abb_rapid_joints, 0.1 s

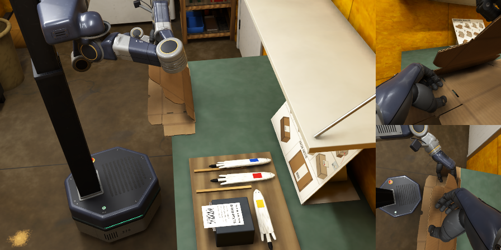R joints 41 93 -73 113 105 -97 32, 306 -114 1038, -48 -30 -82, 55 63 -55, 42, tips 15 18 124, 21 75 126, 4 75 125, -13 76 122, -28 78 109. L joints -16 -7 11 106 59 -60 -23, 401 -6 864, -2 -70 -72, -85 39 -35, 21, tips 15 -28 125, 21 -64 125, 4 -65 125, -13 -66 122, -28 -68 109. Torso joints 567. Base. Camera -28 -1470 1870, 24 70 -67, 93 -37 -5
T_ROB_R: MoveAbsJ [40.6,93.1,-73.1,113.1,105.2,-97.4,31.8], vmax, fine, tool0;
T_ROB_R: g_MoveTo 41.5;
T_ROB_R: Set_thumb [15.3,18.4,124.0];
T_ROB_R: Set_index [20.8,75.1,125.8];
T_ROB_R: Set_middle [4.3,74.8,125.3];
T_ROB_R: Set_ring [-12.8,75.5,122.0];
T_ROB_R: Set_little [-27.9,77.8,109.0];
T_ROB_L: MoveAbsJ [-16.3,-6.5,10.7,106.4,59.3,-59.9,-23.3], vmax, fine, tool0;
T_ROB_L: g_MoveTo 21.2;
T_ROB_L: Set_thumb [15.4,-28.3,124.6];
T_ROB_L: Set_index [21.1,-64.4,125.4];
T_ROB_L: Set_middle [3.9,-64.7,125.3];
T_ROB_L: Set_ring [-12.7,-65.7,121.8];
T_ROB_L: Set_little [-27.9,-67.5,109.1];
Set_torso [567.1];
Set_base [0.0,0.0,0.0];

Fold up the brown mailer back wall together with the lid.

T_ROB_R: MoveAbsJ [39.5,93.0,-73.5,111.5,104.9,-97.6,30.5], vmax, fine, tool0;
T_ROB_R: g_MoveTo 42.2;
T_ROB_R: Set_thumb [15.4,18.1,124.0];
T_ROB_R: Set_index [20.8,75.2,124.9];
T_ROB_R: Set_middle [4.2,74.8,124.5];
T_ROB_R: Set_ring [-12.8,75.6,122.0];
T_ROB_R: Set_little [-27.9,78.0,109.0];
T_ROB_L: MoveAbsJ [-16.1,-5.6,11.0,103.9,59.0,-60.4,-23.3], vmax, fine, tool0;
T_ROB_L: g_MoveTo 24.5;
T_ROB_L: Set_thumb [13.4,-25.1,125.2];
T_ROB_L: Set_index [21.1,-64.0,125.3];
T_ROB_L: Set_ring [-15.7,-75.6,124.8];
T_ROB_L: Set_little [-28.0,-67.4,109.1];
Set_torso [566.3];
Set_base [-2.2,0.1,-0.3];
